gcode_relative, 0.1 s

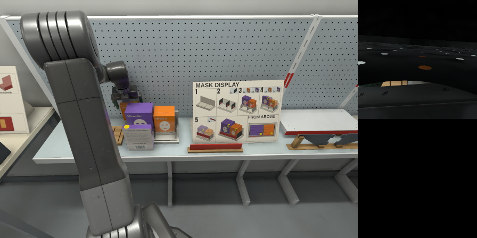R 605 -250 119, 23 -12 -97, -44 -90 0, 110. Base. Head -36 42. Camera -100 -50 653, 60 -43 -67, -59 -81 0

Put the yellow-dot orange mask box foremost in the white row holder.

G91 G1 X0.0 Y0.0 Z0.0 A0.0 B0.0 C0.0 S70.0
